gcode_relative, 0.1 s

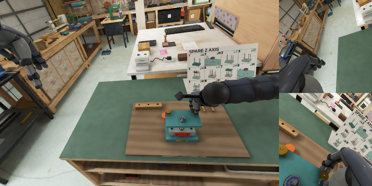R 465 -252 167, 1 0 -100, 83 -55 0, 16, tips 14 31 124, 24 60 125, 6 64 125, -10 42 56, -22 42 51. L 585 223 496, 0 0 -100, -100 0 0, 96, tips 15 12 123, 21 -106 124, 4 -106 125, -13 -107 122, -28 -104 102. Base. Camera 188 96 646, 72 -26 -64, -44 -89 -13

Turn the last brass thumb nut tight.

T1 G91 G1 X-0.2 Y0.3 Z1.0 A-0.1 B-0.4 C2.9 S1.4
T1 M100 (thumb) -0.2 -4.5 1.5
T1 M100 (index) -0.4 2.0 1.5
T1 M100 (middle) 0.0 2.2 1.1
